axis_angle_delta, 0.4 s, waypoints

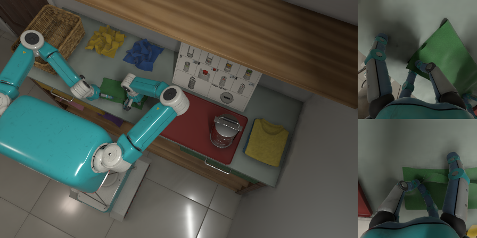R 394 -143 18, 0 -1 -100, 62 78 0, 0, tips 0 -3 123, 76 0 122, 0 10 122, -76 0 121. L 348 71 20, 33 6 -94, 93 14 33, 0, tips 0 2 124, 76 0 121, 0 -5 127, -76 0 121. Base. Camera -44 -583 1330, 31 14 -94, 40 -92 0

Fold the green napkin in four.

right position: 0.0 0.0 0.0; gripper: 4.5; thumb: 0.0 -2.6 0.1; index: 1.9 0.0 -1.2; middle: 0.0 1.8 0.1; ring: -1.9 0.0 -1.2
left position: 0.0 0.0 0.0; rotation: 0.03 1.00 0.05 0.8; gripper: 4.1; thumb: 0.0 2.5 -0.1; index: 2.0 0.0 -1.2; middle: 0.0 -2.3 -0.6; ring: -2.0 0.0 -1.2
base: 0.0 0.0 0.0
